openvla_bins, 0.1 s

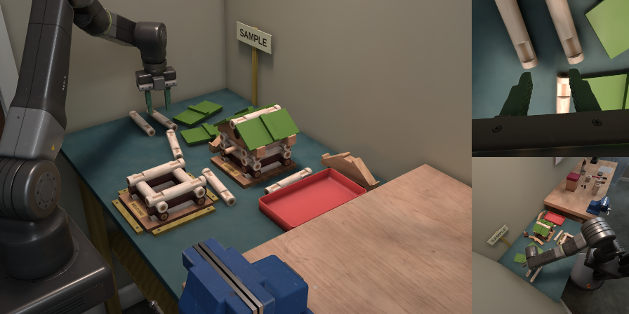R -231 -147 1495, 1 85 52, 93 -19 30, 43. Base. Camera 743, -1 -85 -52

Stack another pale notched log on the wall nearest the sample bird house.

127 123 140 126 116 121 99 128 128 128
